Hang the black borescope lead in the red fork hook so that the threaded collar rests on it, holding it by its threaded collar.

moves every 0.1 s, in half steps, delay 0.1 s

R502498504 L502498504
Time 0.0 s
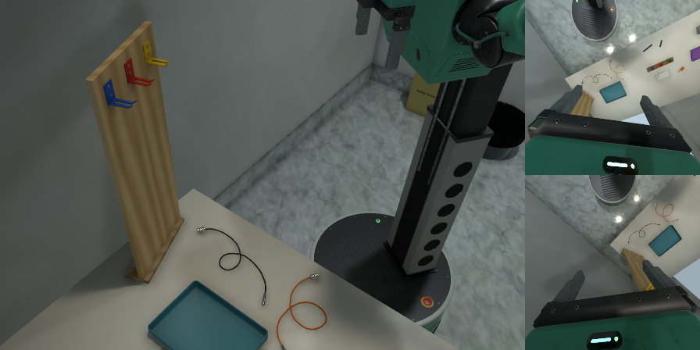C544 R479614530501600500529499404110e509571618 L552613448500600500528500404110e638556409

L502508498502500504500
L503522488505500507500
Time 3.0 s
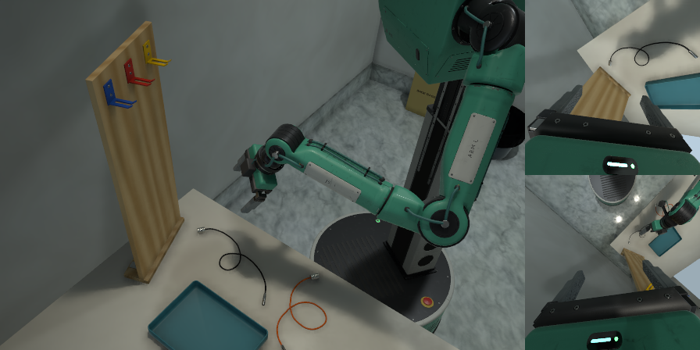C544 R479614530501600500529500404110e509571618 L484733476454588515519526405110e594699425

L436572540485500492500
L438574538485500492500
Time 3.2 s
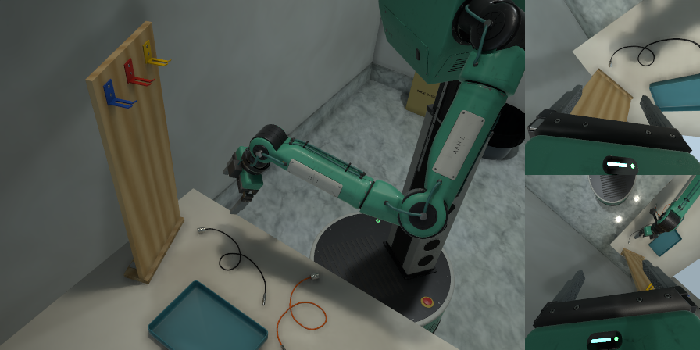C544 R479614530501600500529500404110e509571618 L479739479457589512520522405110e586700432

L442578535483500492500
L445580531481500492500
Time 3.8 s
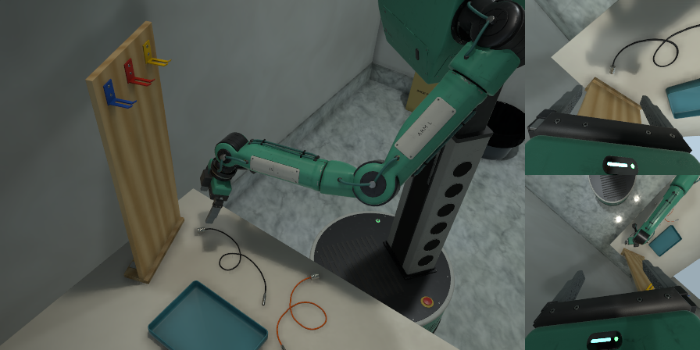C544 R479614530501600500529499404110e509571618 L463764489465594495520502402110e568699454

L496526498
L502512498
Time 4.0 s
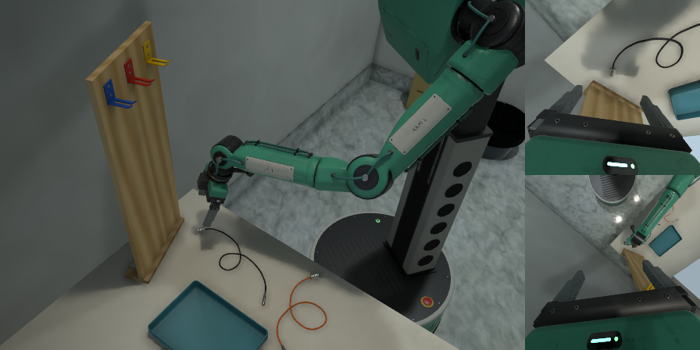C544 R479614530501600500529499404110e509571618 L463766489466594494520501402110e566698457

L503502496498498500500
L502498498
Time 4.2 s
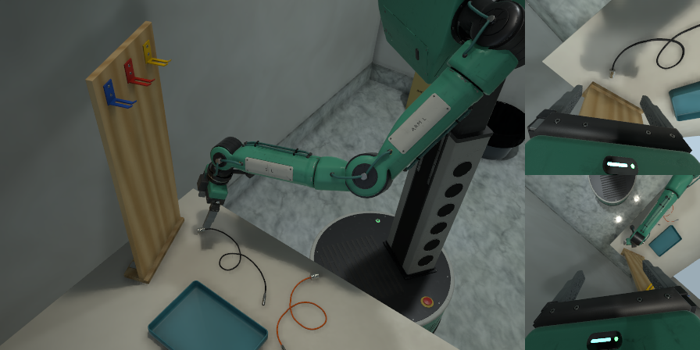C544 R479614530501600500529499404110e509571618 L463767489466594493521500402110e566698457

L502498500500500500500
hold
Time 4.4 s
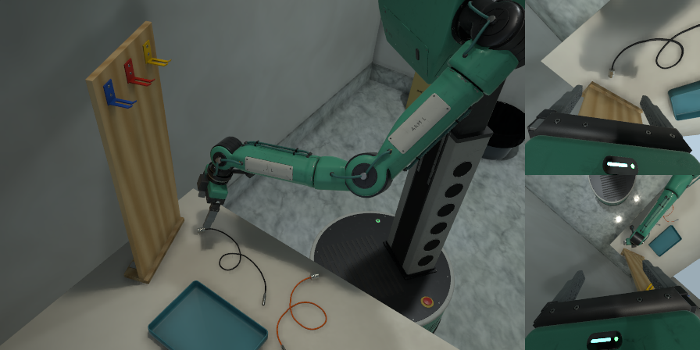C544 R479614530501600500529499404110e509571618 L463767489466594493520500402110e566698457

L502498500500500500460
L500506500500500500460
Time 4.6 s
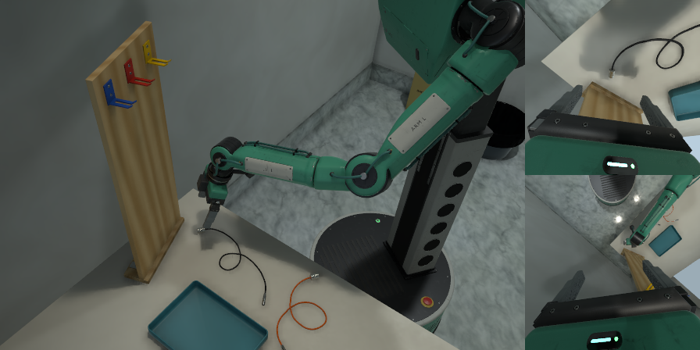C544 R479614530501600500529499404110e509571618 L463767489466594493520500402096e566698457

L494520501500500500460
L488536501500498500461
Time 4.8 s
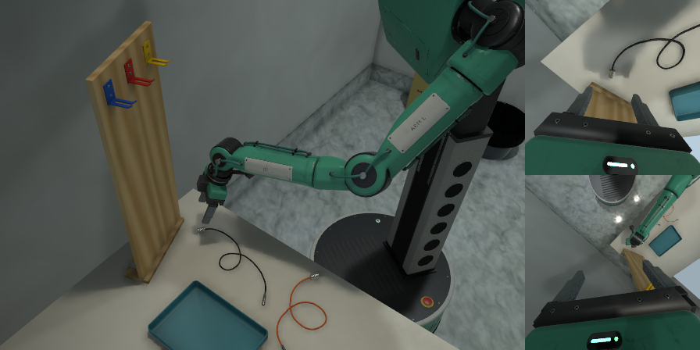C544 R479614530501600500529499404110e509571618 L462770489467594493520500402053e566698458

L484548504500496500500
L486556502500494500500
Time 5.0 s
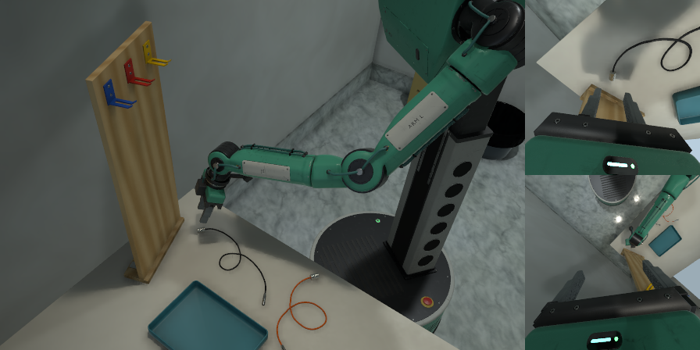C544 R479614530501600500529499404110e509571618 L460774489467594492522500402035e563698463

L488556499500494500500
L492550497
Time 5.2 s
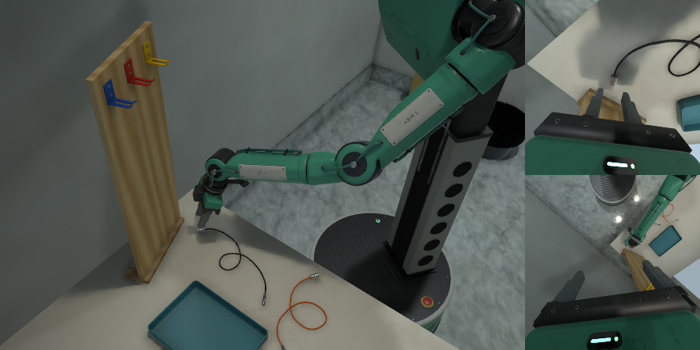C544 R479614530501600500529499404110e509571618 L458781489467594492524500403035e561696468

L496540497
L496528498
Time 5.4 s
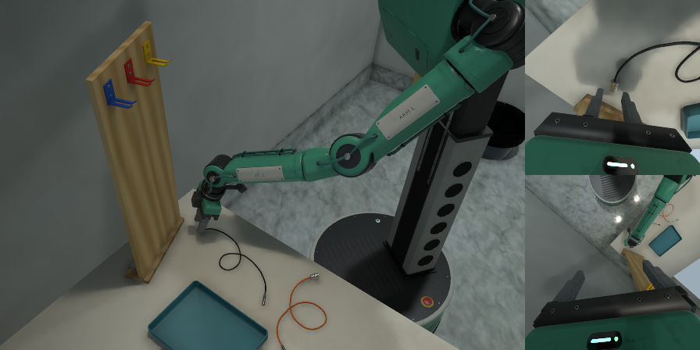C544 R479614530501600500529499404110e509571618 L458786489467594492524500403035e558695473

L498520498
L502512498
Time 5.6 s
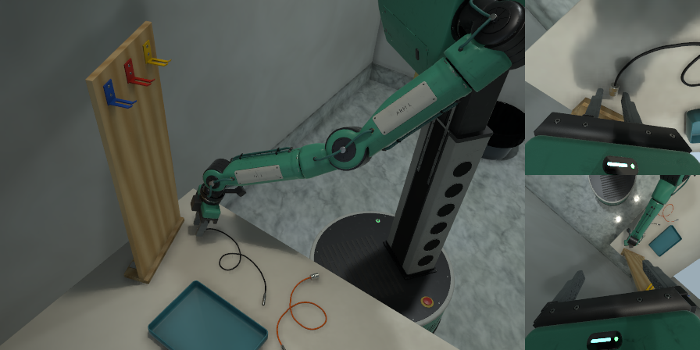C544 R479614530501600500529499404110e509571618 L457789489467594492524500403035e556693476

L504504500
L504498500
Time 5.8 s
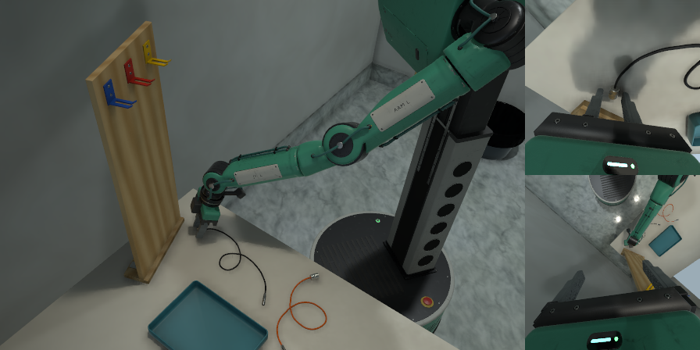C544 R479614530501600500529499404110e509571618 L457790489467594492524500403035e555692477

hold
L504498500500500502465
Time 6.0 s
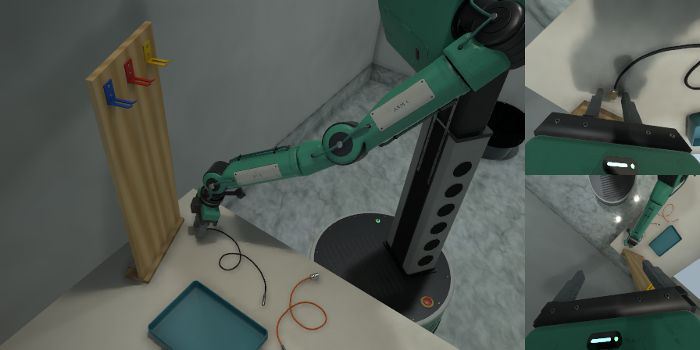C544 R479614530501600500529499404110e509571618 L457790489467594492524500403035e555692477

hold
L504498498500500500500
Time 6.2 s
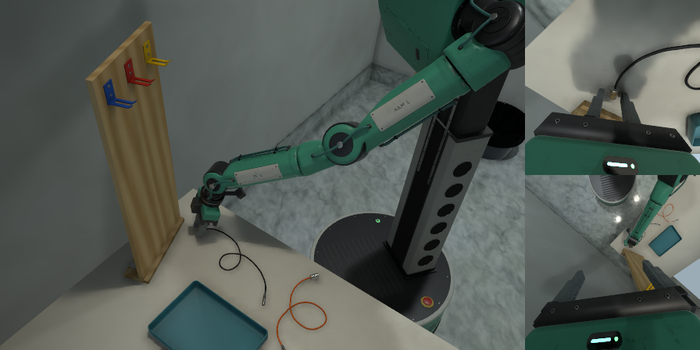C544 R479614530501600500529499404110e509571618 L457790489466594492524500403015e555693477

hold
hold
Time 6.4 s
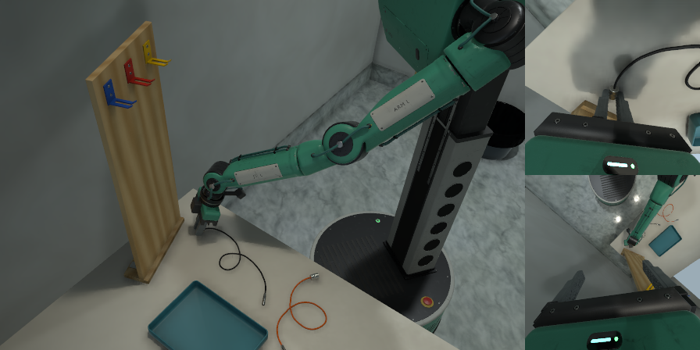C544 R479614530501600500529499404110e509571618 L457790489467594492524500403015e555692478

hold
hold
L504484500
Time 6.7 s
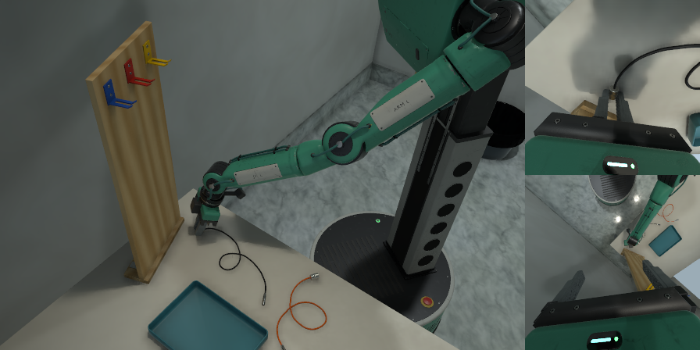C544 R479614530501600500529499404110e509571618 L457790489467594492524500403015e555692478

L506468499
L504444498500502504500e520514445
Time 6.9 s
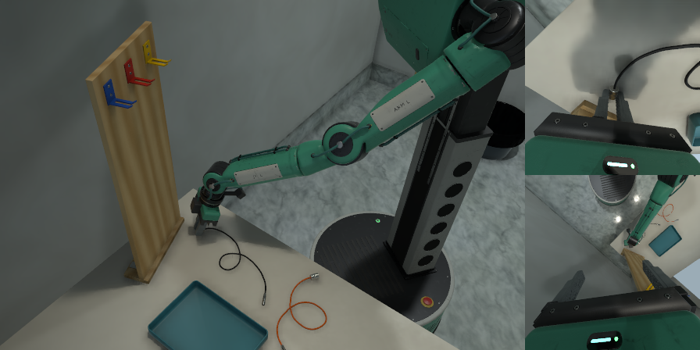C544 R479614530501600500529499404110e509571618 L457788489467594492524500403015e557694474

L503426496503504508500e524514431
L501408492504508516500
